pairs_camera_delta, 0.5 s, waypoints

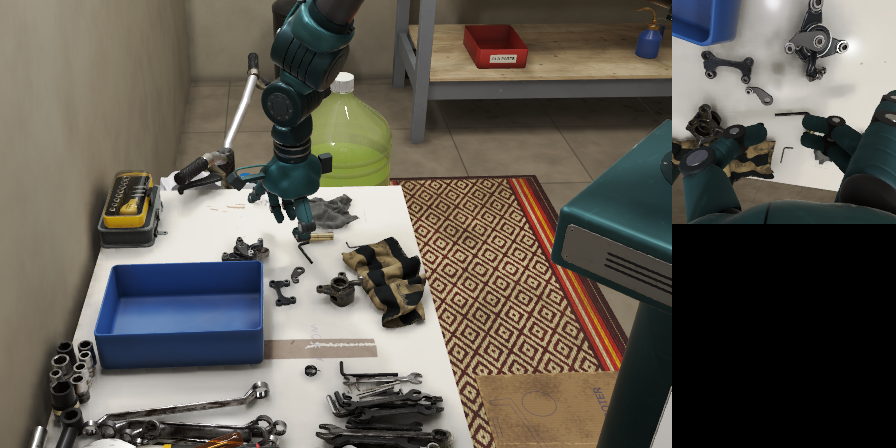R -75 6 1335, -4 80 60, -44 -55 71, 34, tips 0 -27 129, 35 99 132, 12 25 130, -12 25 131, -35 99 132. Camera 824, 2 -83 -55

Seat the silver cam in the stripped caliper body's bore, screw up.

position x=-48 y=+29 z=+61 rotation rx=-0.4 ry=+1.5 rz=+1.0 grip=+3 thumb thumb_x=+0 thumb_y=-3 thumb_z=+0 index index_x=+0 index_y=+4 index_z=-4 middle middle_x=+0 middle_y=+2 middle_z=+0 ring ring_x=+0 ring_y=+2 ring_z=+0 little little_x=+0 little_y=+4 little_z=-4
